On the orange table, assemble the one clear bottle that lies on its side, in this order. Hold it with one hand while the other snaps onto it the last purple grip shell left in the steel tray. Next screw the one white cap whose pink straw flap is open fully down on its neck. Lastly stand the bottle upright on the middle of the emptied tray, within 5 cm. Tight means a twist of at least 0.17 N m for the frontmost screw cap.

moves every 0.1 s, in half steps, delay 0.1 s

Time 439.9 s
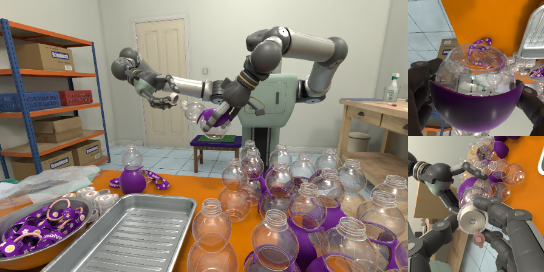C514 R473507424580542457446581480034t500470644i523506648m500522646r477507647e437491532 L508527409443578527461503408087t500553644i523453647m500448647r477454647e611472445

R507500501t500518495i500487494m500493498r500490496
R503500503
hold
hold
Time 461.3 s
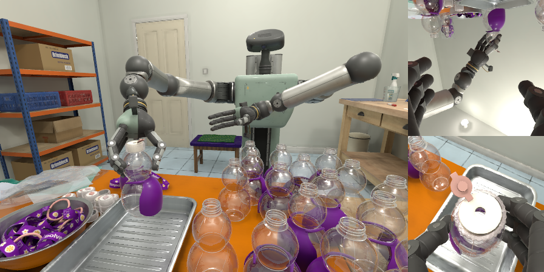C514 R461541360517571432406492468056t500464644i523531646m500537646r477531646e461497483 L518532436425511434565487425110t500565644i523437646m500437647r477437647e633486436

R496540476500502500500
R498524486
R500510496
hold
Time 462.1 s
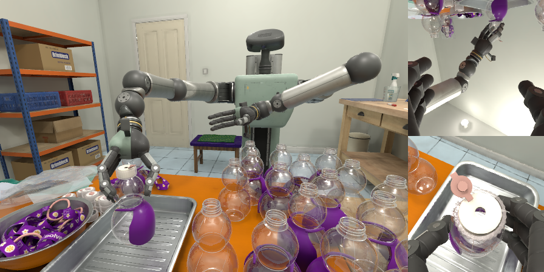C514 R458551353516571432405492469056t500464644i523531646m500537646r477531646e470501475 L518532436425511434565487425110t500565644i523437646m500437647r477437647e633486435

R503504503
R503518501
R502526499
R503522501
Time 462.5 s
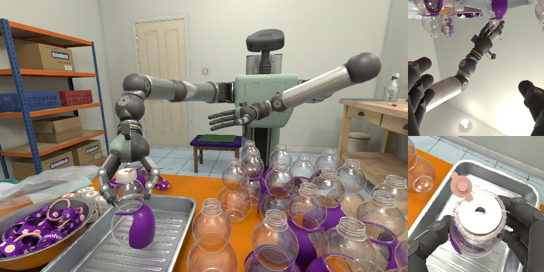C514 R458554353516571432405492470056t500464644i523531646m500537646r477531646e470502474 L518532436425511434565487425110t500565644i523437646m500437647r477437647e633486435

R503514503
hold
hold
R503500503
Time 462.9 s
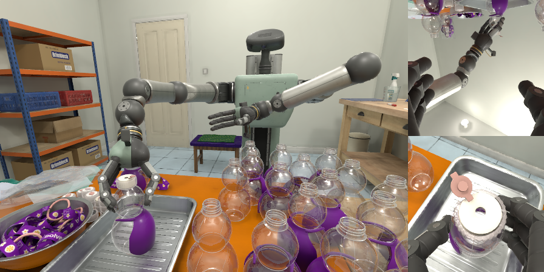C514 R458556352516571432405492470055t500464644i523531646m500537646r477531646e470504474 L518532436425511434565487425110t500565644i523437646m500437647r477437647e633486435

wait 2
Rt500511498i500493499m500494500r500494499
Rt500499500i500499500m500499500r500499500
Ri500501500m500501500r500501500
hold
Rt500501500i500501500m500501500r500501500
Rt500501500i500501500m500501500r500501500
Rt500496500i500505500m500504500r500505500
Rt500492500i500512500m500508500r500512500
Rt500487500i500517500m500512500r500517500
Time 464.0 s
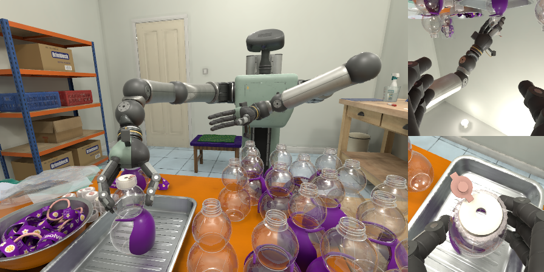C514 R458557352516571432405492470064t500460645i523536646m500542646r477536646e471504474 L518532436425511434565487425110t500565644i523437646m500437647r477437647e633486435

Rt500487500m500512500
Rt500491500i500509500r500509500
Rm500503500
Rm500499500
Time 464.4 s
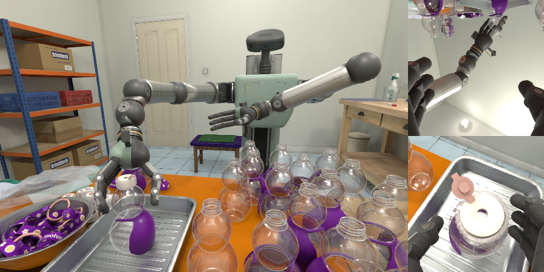C514 R458557352516571432405492470089t500447645i523552647m500554647r477551647e471504474 L518532436425511434565487425110t500565644i523437646m500437647r477437647e633486435

Rm500498500
R500488511
R498474525
R495462539
R495456544
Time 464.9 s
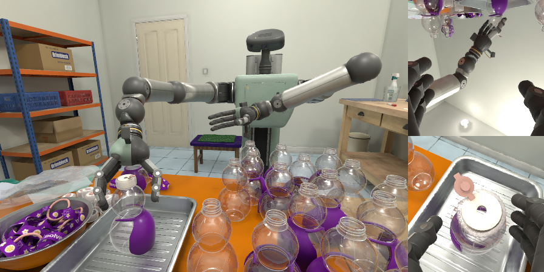C514 R458554354516571432405492470088t500447645i523552647m500553647r477552647e467504477 L518532436425511434564487425110t500565644i523437646m500437647r477437647e633486435

R496450550
R498442562
R499438568e455480557
R499442564e463482551
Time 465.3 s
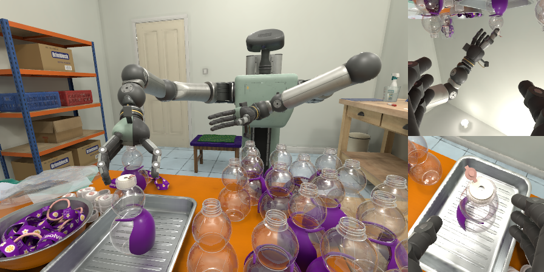C514 R456544366515571432405492470088t500446645i523552647m500553647r477552647e455501488 L518532436425511434564487425110t500565644i523437646m500437647r477437647e633486435

R501454552e475486539 Le498496501
R502470534
R504484520
hold
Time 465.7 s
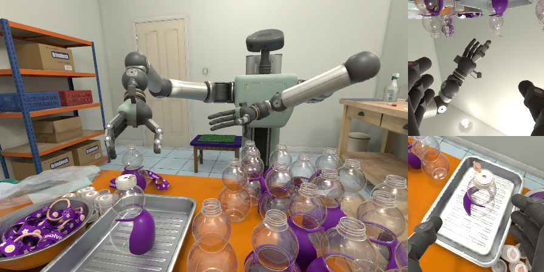C514 R456535376516571431405492470088t500446645i523552647m500553647r477552647e448498498 L518532436425511434564487425110t500565644i523437646m500437647r477437647e633486436

hold
R501498502
hold
hold
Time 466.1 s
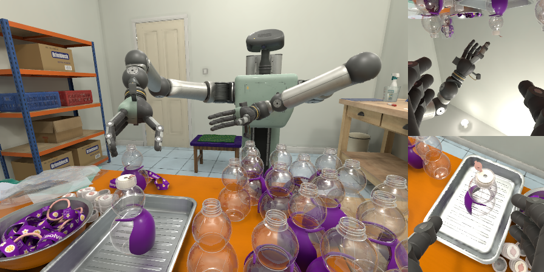C514 R456533377516571432405492470088t500446645i523552647m500553647r477552647e448498499 L518532436425511434565487425110t500565644i523437646m500437647r477437647e633486436

hold
hold
hold
hold
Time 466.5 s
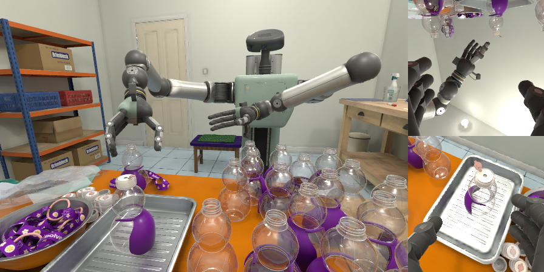C514 R456533377516571432405492470088t500446645i523552647m500553647r477552647e448498499 L518532436425511434564487425110t500565644i523437646m500437647r477437647e633486436

hold
hold
hold
hold
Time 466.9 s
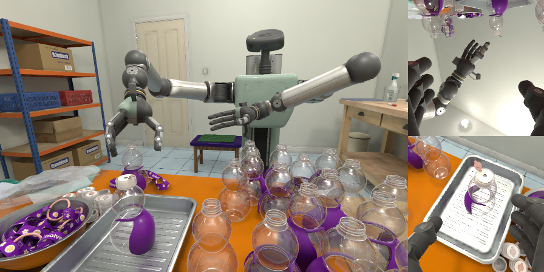C514 R456533377516571432405492470088t500446645i523552647m500553647r477552647e448498499 L518532436425511434564487425110t500565644i523437646m500437647r477437647e633486436

done
